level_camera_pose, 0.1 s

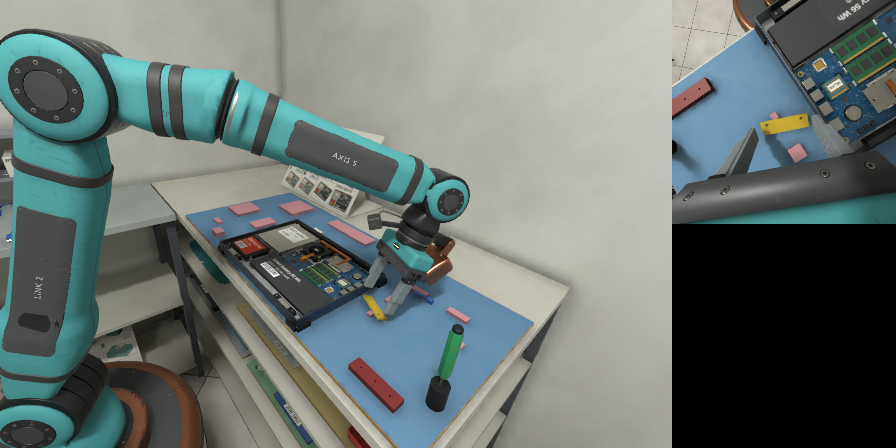R 108 382 484, -38 91 -14, -34 0 94, 75. Camera 431, 2 43 90, 100 -5 0
R527596371462591486466500594075

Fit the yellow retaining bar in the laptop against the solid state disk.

R527599371461591486467500594075
